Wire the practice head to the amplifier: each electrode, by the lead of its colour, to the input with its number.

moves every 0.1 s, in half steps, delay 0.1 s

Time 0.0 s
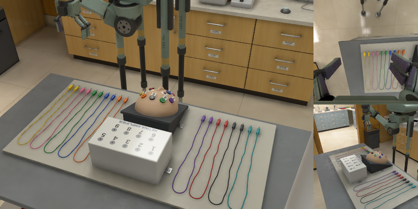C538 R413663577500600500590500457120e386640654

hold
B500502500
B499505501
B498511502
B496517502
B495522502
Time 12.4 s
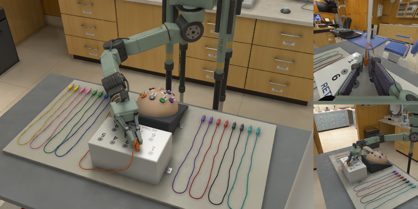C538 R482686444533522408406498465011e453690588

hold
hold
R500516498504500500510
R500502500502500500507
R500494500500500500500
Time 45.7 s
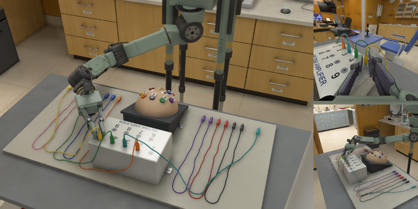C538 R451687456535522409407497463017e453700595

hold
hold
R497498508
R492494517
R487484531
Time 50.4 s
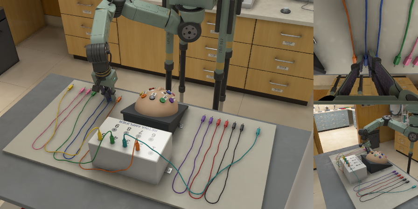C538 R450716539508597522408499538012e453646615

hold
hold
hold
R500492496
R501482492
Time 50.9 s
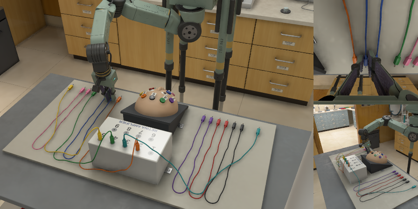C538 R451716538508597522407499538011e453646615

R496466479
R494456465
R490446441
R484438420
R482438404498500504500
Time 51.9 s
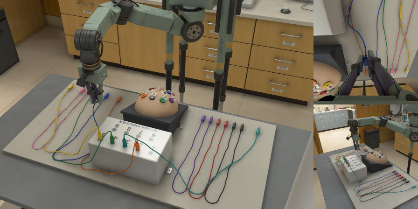C538 R444688499498600505409496541011e462641584

R499426397443512508500e488522501
R507432396441514504500e489516505
R521438402443518502500e493504511
R540444408445518502500e489512509
R559458416447518504500e487518511
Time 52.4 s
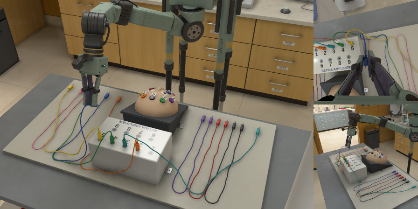C538 R447670472489590458415513552011e462642583

R575472423451520509500e493508509
R596482430452522515500e496514496
R613490438455522523500e507512477
R617500444458518534500e519514452
R614506448465518543500e537504432
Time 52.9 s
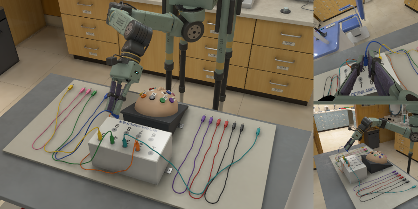C538 R470664453466562429423524558011e462645581

R597510454473514545500
R583510459481510546500
R562518466488506539500
R547530471493504531500
R528544479496502522500
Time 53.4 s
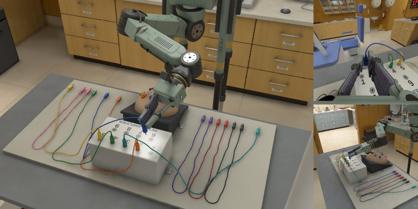C538 R493668442441529425422505563011e475645562

R517552488499502514500
R507548495499500508500
R502538496
R500528498
R500522500
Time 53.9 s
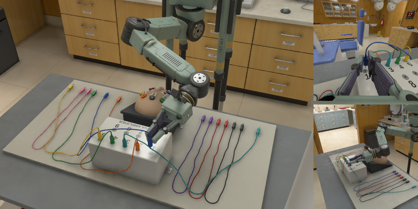C538 R496680439438522425423499563011e479651555

hold
hold
hold
hold
hold
R500502500502500504500
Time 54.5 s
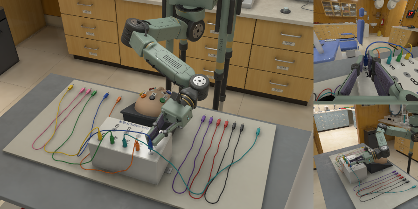C538 R496682439438523425423499563011e479652555

R500506498
R500512498502500504500
R500518500e502500498
R500514500
hold
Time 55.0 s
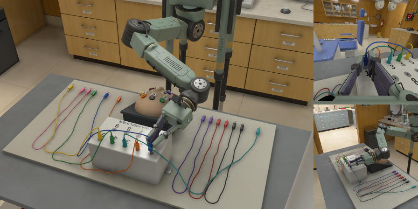C538 R496683439437521425423496563011e479652554

R498508500502500498500
hold
hold
R498510500502500498500
R496518500504500498500
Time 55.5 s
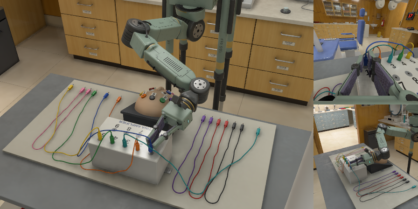C538 R496684439438521425422496563011e479652554

R496526498
R496532498506502499500
R494530497
hold
R496522498504500496500
hold
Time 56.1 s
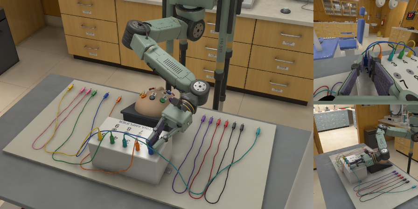C538 R496686439438522425422496563011e479654554

hold
R498512500502500498510
R498502500500500500507
R498496500
R502492502
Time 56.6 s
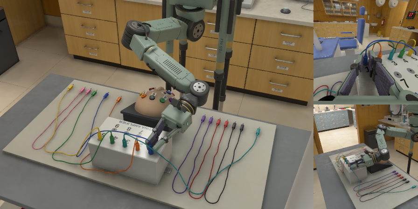C538 R496687439438522425422496563017e479654554

R507494507
R513494513
R520486522
R523474529
R519464526
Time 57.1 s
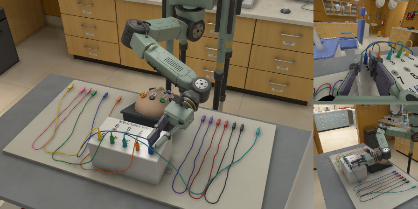C538 R498685442438522425422496563018e479652555

R510462521
R497472524e494476517
R485486531e485478527
R471500545
R461506562502500496500
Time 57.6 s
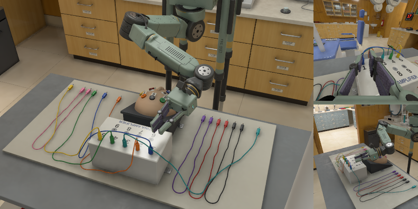C538 R500677449438522425422496563018e477646560

R449512579508502485500
R438514592515502475500
R427516597524498466500e421528616
R421516600530496463500e424538627
R415514596534494463500
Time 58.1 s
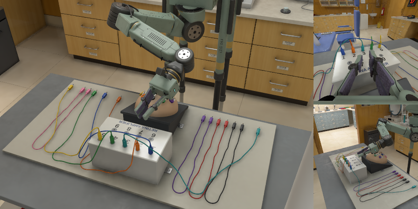C538 R486680471443540428422502563018e461647582

R412512593540492466500
R412512589543490470500
R412514587545488473500
R410516589547486475500
R412520589549486477500
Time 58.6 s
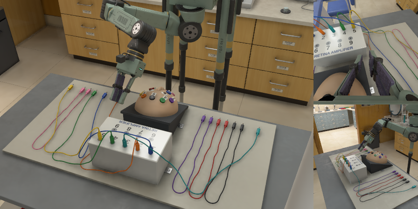C538 R463684496465577446419504558018e451651612

R416524592551488477500
R422528590550488479500
R424534594550486479500
R430538593551488477500
R438538588548490479500
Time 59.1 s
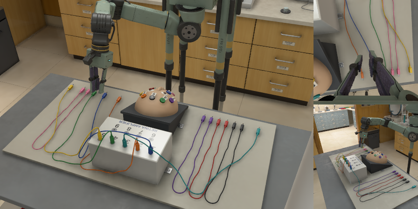C538 R441690521488598483412498547018e450652619

R443540584545490479500e502500484
R452542575534492482500e501496490
R459540566526496487500e502490498
R468538553517498492500e505486511
R475536544511498495500
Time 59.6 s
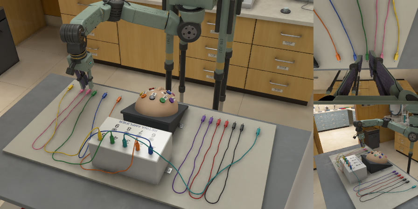C538 R427701542507598517408500540018e451652617

R483530530
R488526521502500500500
R495520510
R497516506
R500510502
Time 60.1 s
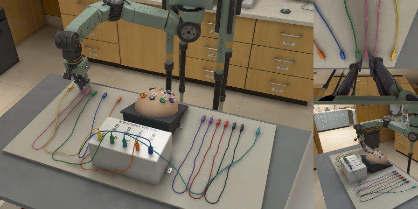C538 R423709549509597521408500539018e450653620

hold
R500500500
hold
hold
R500508500500498500500
R500518500
